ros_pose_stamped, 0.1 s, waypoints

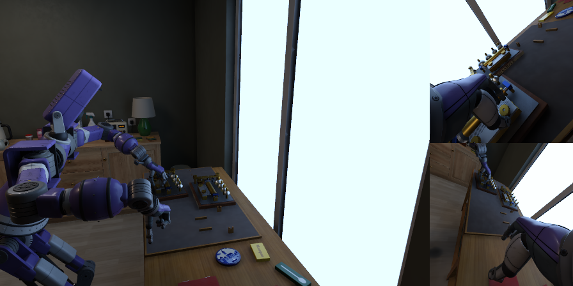R 471 -430 206, 0 0 -100, 54 84 0, 47, tips 15 4 124, 15 89 126, 7 43 74, -10 40 66. L 508 248 88, 0 0 -100, -98 19 0, 36, tips 15 -21 125, 24 -73 126, 6 -72 125, -10 -40 66. Base. Camera 453 -1262 748, 25 93 -27, 97 -26 0
right_pose: {position: {x: 0.4709, y: -0.4302, z: 0.2055}, orientation: {x: 0.282, y: 0.959, z: -0.001, w: 0.002}}
right_gripper: {position: 0.0473}
right_thumb: {thumb_x: 0.0150, thumb_y: 0.0040, thumb_z: 0.1243}
right_index: {index_x: 0.0151, index_y: 0.0893, index_z: 0.1256}
right_middle: {middle_x: 0.0065, middle_y: 0.0433, middle_z: 0.0741}
right_ring: {ring_x: -0.0099, ring_y: 0.0402, ring_z: 0.0657}
left_pose: {position: {x: 0.5077, y: 0.2484, z: 0.0880}, orientation: {x: 0.637, y: -0.771, z: 0.000, w: 0.001}}
left_gripper: {position: 0.0364}
left_thumb: {thumb_x: 0.0152, thumb_y: -0.0210, thumb_z: 0.1247}
left_index: {index_x: 0.0238, index_y: -0.0725, index_z: 0.1255}
left_middle: {middle_x: 0.0060, middle_y: -0.0723, middle_z: 0.1253}
left_ring: {ring_x: -0.0097, ring_y: -0.0400, ring_z: 0.0661}
base: {forward: 0.0000, left: 0.0000, turn_left: 0.000}

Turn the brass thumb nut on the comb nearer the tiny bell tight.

right_pose: {position: {x: 0.4706, y: -0.4298, z: 0.2058}, orientation: {x: 0.282, y: 0.959, z: -0.001, w: 0.002}}
right_gripper: {position: 0.0463}
right_thumb: {thumb_x: 0.0149, thumb_y: 0.0046, thumb_z: 0.1242}
right_index: {index_x: 0.0152, index_y: 0.0895, index_z: 0.1256}
right_middle: {middle_x: 0.0066, middle_y: 0.0433, middle_z: 0.0742}
right_ring: {ring_x: -0.0100, ring_y: 0.0406, ring_z: 0.0648}
left_pose: {position: {x: 0.5078, y: 0.2484, z: 0.0840}, orientation: {x: 0.637, y: -0.770, z: 0.000, w: 0.001}}
left_gripper: {position: 0.0370}
left_thumb: {thumb_x: 0.0152, thumb_y: -0.0207, thumb_z: 0.1248}
left_index: {index_x: 0.0243, index_y: -0.0735, index_z: 0.1256}
left_middle: {middle_x: 0.0065, middle_y: -0.0731, middle_z: 0.1249}
left_ring: {ring_x: -0.0097, ring_y: -0.0407, ring_z: 0.0654}
base: {forward: 0.0003, left: 0.0000, turn_left: 0.000}
